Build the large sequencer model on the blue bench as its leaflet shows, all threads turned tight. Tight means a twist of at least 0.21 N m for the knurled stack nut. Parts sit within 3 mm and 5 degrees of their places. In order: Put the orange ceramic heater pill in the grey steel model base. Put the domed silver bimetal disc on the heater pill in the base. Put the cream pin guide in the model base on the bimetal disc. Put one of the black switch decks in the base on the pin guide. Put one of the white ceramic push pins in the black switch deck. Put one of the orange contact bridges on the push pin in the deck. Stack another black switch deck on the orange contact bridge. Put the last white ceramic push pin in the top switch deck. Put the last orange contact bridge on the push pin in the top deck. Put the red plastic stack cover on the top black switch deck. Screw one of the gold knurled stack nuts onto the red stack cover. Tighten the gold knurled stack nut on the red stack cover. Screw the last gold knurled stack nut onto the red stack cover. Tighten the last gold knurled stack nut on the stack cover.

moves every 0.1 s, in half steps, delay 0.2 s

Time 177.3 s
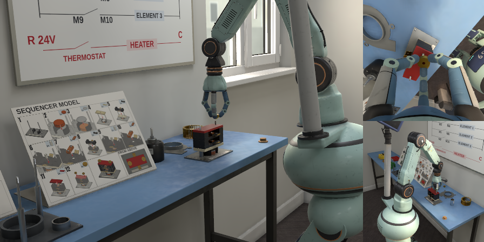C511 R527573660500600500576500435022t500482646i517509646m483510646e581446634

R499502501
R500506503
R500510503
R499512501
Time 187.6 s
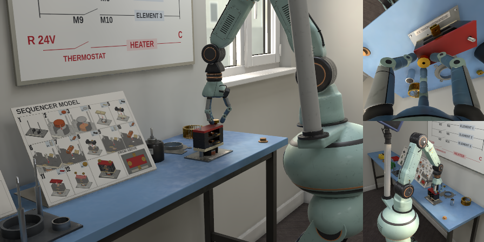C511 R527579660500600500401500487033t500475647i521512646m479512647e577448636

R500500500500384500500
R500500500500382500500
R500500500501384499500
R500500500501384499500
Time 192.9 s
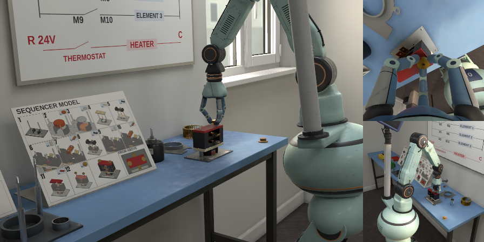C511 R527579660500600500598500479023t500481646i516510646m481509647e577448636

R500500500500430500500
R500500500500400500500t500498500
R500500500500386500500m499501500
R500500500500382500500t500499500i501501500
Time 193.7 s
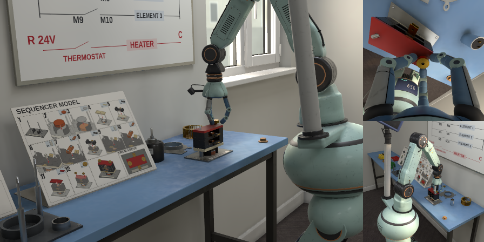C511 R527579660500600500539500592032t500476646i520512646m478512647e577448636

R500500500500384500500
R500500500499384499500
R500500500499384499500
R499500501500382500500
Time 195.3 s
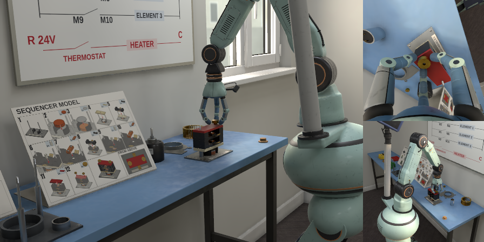C511 R527579660500600500499500400033t500476646i521512647m478512647e577448636

R500500500500384500500
R500500500500390500500
R500500500500432500500
R500500500500478500500
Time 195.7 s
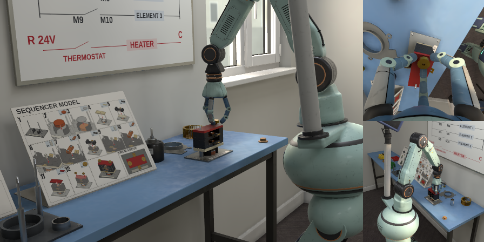C511 R527579660500600500575500434033t500476646i521512647m478512647e576448636

R500500500500496500500
hold
hold
R500500500500502500500t500504500i495497500m505497500
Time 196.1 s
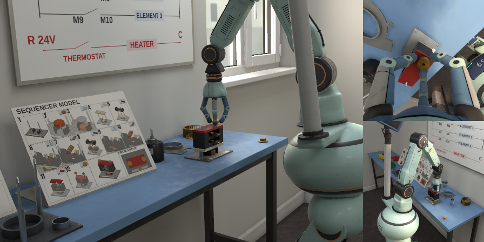C511 R527579660500600500582500442033t500476646i521512647m478512647e576448636

hold
R500500500500504500500t500504501i495497500m505497500
R500500500500508500500t500504500i495497499m501500499
R500500500500514500500t500505500i499500499
R500500500500528500500t500503499i496498498m506497498
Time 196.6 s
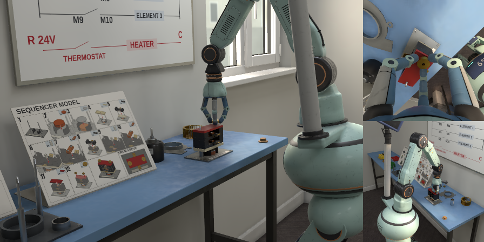C511 R527579660500600500580500440025t500480647i517510647m481511648e576448636

R500500500500564500500t500507496i490495495m512493495
R500500500500600500500t500509495i486493493m514491493
R500500500500616500500i485493493
R500498500500618500500t500510495i484492492m514491493
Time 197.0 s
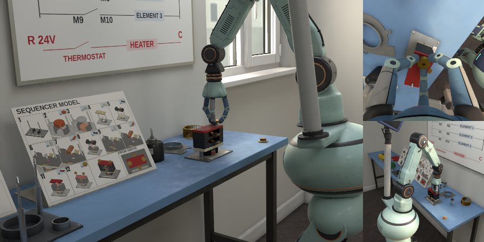C511 R527579660500600500554500416022t500482646i517509647m483510647e576448636

R500498500500620500500t500512495i482491491m516490492
R500498500500618500500t500512494i481491490
R500498500500620500500
R500498500500618500500i481492490
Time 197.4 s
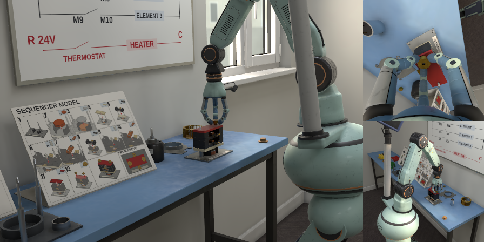C511 R527579660501600500469500405021t500482646i517508647m484510646e576448636

R500498500500616500500
R499498501500616500500
R499498501500620500500
R499498501500620500500
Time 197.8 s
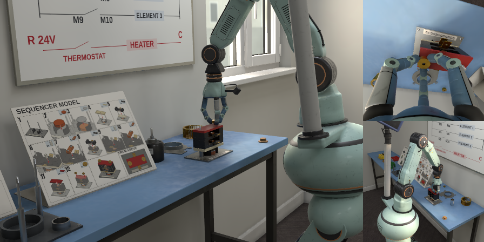C511 R527579660500600500407500464021t500482646i517508647m484509646e576448636

R499498501501620501500
R499498501501618501500
R499498501500618500500
R500498503499618501500
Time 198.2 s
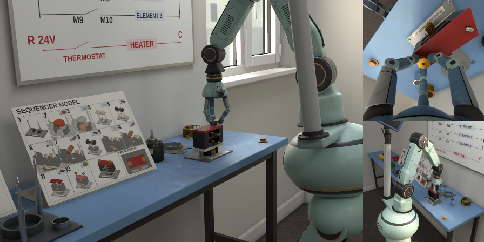C511 R527579660500600500420500560021t500481646i517508646m484509646e576448636

R500498503499620501500
R499498501500620500500
R499498501500618500500
R500498503500618500500
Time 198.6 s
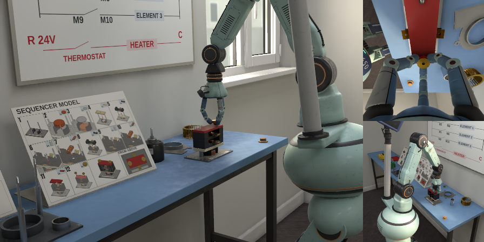C511 R527579660500600500486500599021t500481646i517508646m484509646e576448636

R500498503500618500500
R501498501500618500500
R501498501500618500500
R500498500500620500500
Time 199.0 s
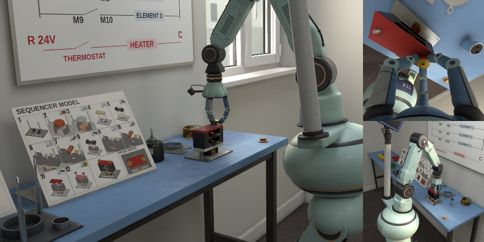C511 R527579660500600500568500574021t500481646i516508646m483508647e576448636

R499498501500618500500
R500498503500608500500
R501498501500570500500
R500498500500526500500
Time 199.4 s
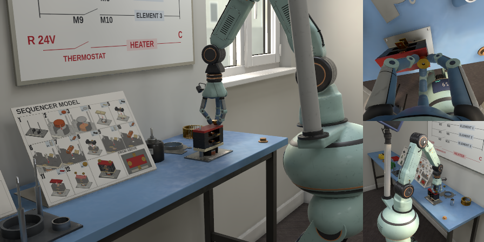C511 R527579660500600500600500494021t500481646i516508646m483509647e576448637

hold
hold
Rm517492491
hold
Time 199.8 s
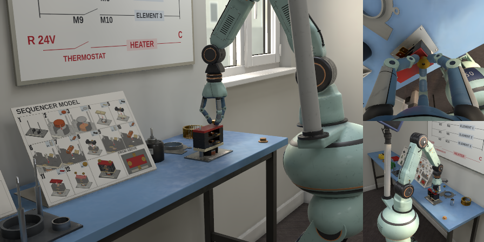C511 R527579660500600500596500473021t500481646i516508646m483509647e576448637

R501496501
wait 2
R501496501501494501500t500510496i486494493m513494494
R501496501501486501500t500503499i495498498m505498498
R500496500501476499500t500499500i501500500m499501500
R500496500501460499500t500497500i503501500m498502500
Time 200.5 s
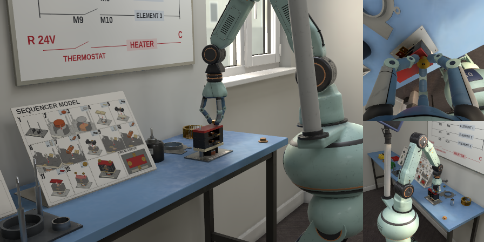C511 R527579660499600500598501478022t500481646i516509647m482508647e577448636

R500498500500428500500t500495500i504502500m497503500
R501500501500400500500t500496500
R500500500500388500500t500499500i503501500
R500500500500382500500t500499500i502501500
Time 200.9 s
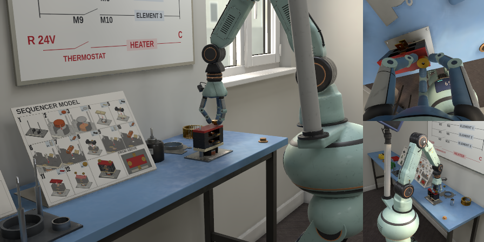C511 R527579660500600500596500529031t500476647i519511647m479511647e577448636

R500500500500384500500m500501499
R500500500500382500500i501501500
R500500500500384500500
R500500500500382500500
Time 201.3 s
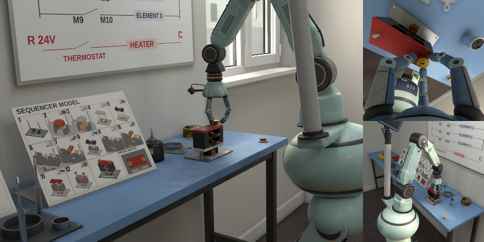C511 R527579660500600500539500592033t500475647i521512647m478512647e577448636

R500500500500384500500
R500500500500384500500
R500500500500382500500
R500500500501384499500
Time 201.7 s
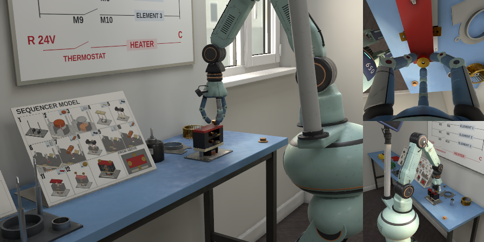C511 R527579660499600500453500588034t500475647i522512647m478512646e577448636

R499500501501384499500
R499500501500384500500
R500500500500384500500
R500500500500382500500
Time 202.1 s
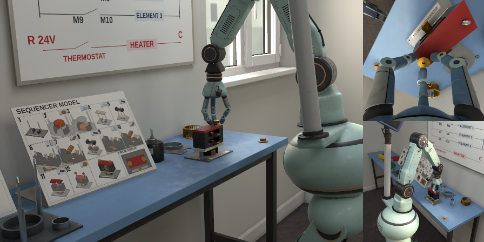C511 R527579660500600500400500509034t500475647i522512647m478512646e577448636

R500500500500384500500
R500500500501382499500
R500500500501384499500
R500500500500386500500
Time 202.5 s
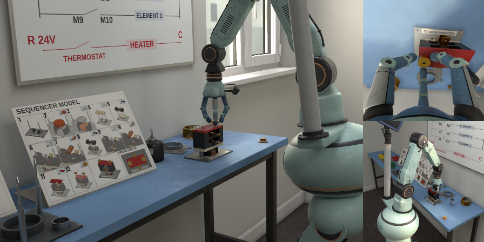C511 R527579660500600500423500437034t500475647i522512647m478512646e577448636

R500500500500386500500
R500500500500382500500
R500500500500384500500
R500500500500384500500
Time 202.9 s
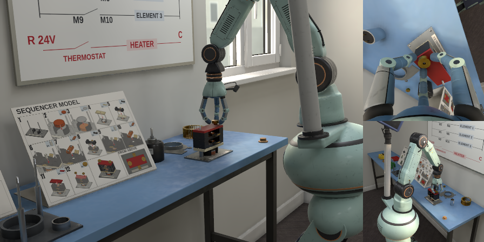C511 R527579660500600500499500400034t500475647i522512647m478512646e577448636

R500500500500384500500
R500500500500392500500
R500500500501434501500
R500500500501476501500
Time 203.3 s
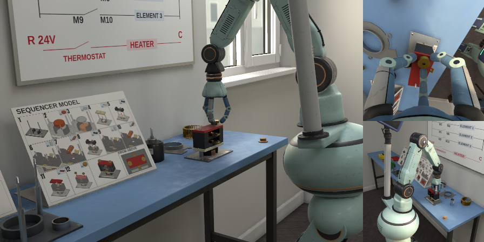C511 R527579660500600500575500434034t500475647i522512647m478512646e577448636

R500500500500496500500
hold
Rt500505500i495497500m504498500
hold
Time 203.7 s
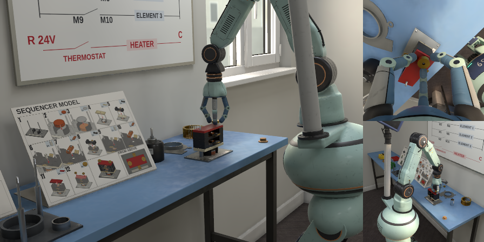C511 R527579660500600500582500442034t500475647i522512647m478512646e577448636

R500500500500502500500t500505500i495497500m504498500
R500500500500504500500t500505500i495497500m504498500
R500500500500508500500t500505500i499500499m500501500
R500500500500514500500t500502499i496498498m503498499
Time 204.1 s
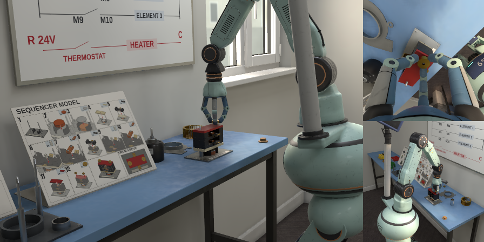C511 R527579660500600500581500441024t500481647i517510647m481511647e577448636

R500500500500528500500t500506496i489494494m509494495
R501500499500564500500t500511494i483491491m515490492
R500500500500600500500t500512494i481491490m517490491
R500498500500616500500i482492491
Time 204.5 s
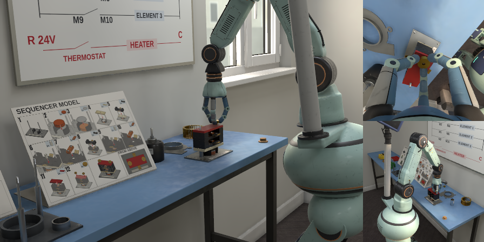C511 R527579660500600500562500422021t500482646i517508646m483510646e577448636

R500498500500618500500
R499498501500616500500i482493491m515490492
R499498501500616500500
R497498500500620500500
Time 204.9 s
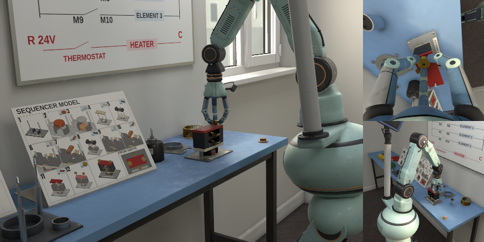C511 R528579660500600500480500402021t500483646i516508646m483511646e577448636

R497498500500618500500
R497498503500618500500
R497498503501616501500
R497498503501618501500
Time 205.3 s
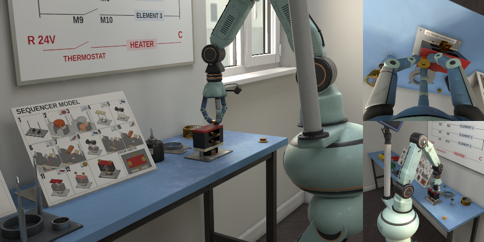C511 R528579660501600500411501455021t500483646i517508647m483510646e576448636

R497498503499620501500
R499498504499620501500i481494491m514489492
R499498504500616500500
R499498504500616500500
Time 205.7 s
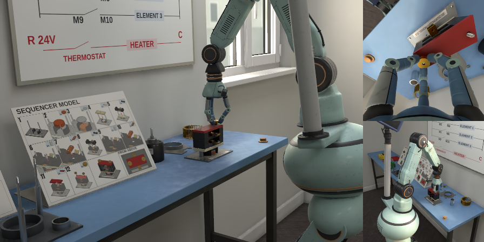C511 R527579660500600499409500542021t500482646i517508647m484510646e577448636

R499498504500618500500
R502498504500620500500
R502498504500618500500i481496491m515491492
R503498503500618500500
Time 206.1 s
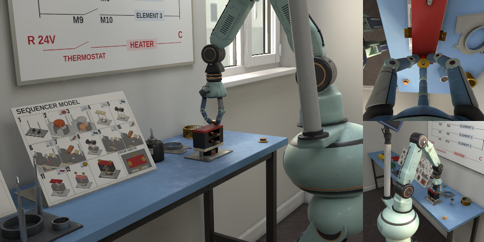C511 R527579660500600499475501597021t500482646i516507646m483509646e576448636

R503498503500618500500
R503498503500620500500
R501498501501620499500
R503498500501618499500
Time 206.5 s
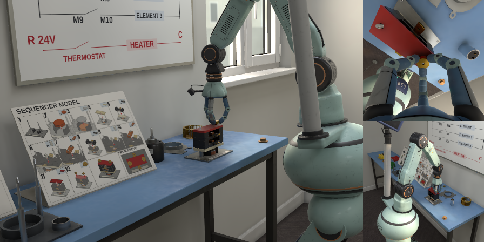C511 R527579660499600500560501580021t500482646i515508646m482508646e577448636

R503498500500620500500
R503498500500618500500t500513494i483494491m517492491
R503498500500610500500
R501498499500568500500
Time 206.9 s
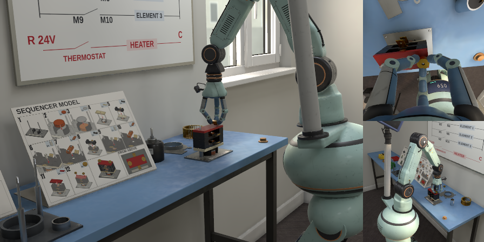C511 R527579660500600500600500504021t500482646i515509646m482508646e577448636

R500498500500524500500
hold
hold
R501498499500494500500t500509496i488495494m513494494
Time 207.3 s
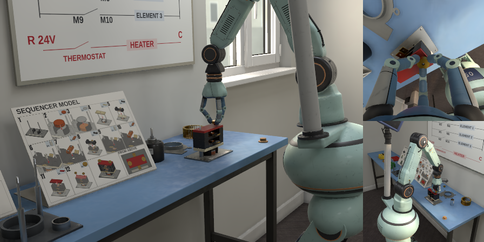C511 R527579660500600500596500473020t500483646i515509646m482509646e576448636

R501498499500486500500t500503499i496498498m505498498
R501498499500476500500t500499500i501500500m499501500
R501498499500460500500t500497500i503501500m497502500
R500498500500428500500t500496500i504502500m496503500
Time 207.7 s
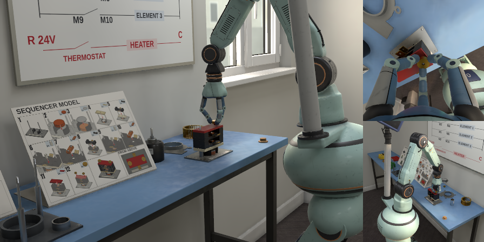C511 R527579660500600500599500483023t500481647i516509647m481509647e577448636

R500498500500398500500m497502500
R500500500500386500500t500498499m499501500
R500500500500382500500i502502500
R500500500500382500500t500499500
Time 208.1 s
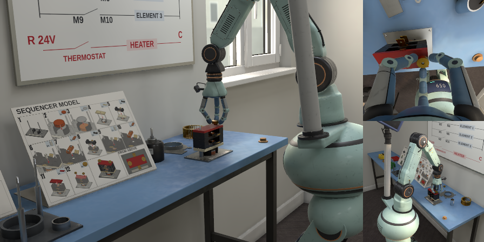C511 R527579660500600500587500549031t500477646i520511647m477512647e577448636

R500500500500382500500t500499501
R500500500500384500500i501500500m501501500
R500500500500384500500t500499500
R500500500500382500500
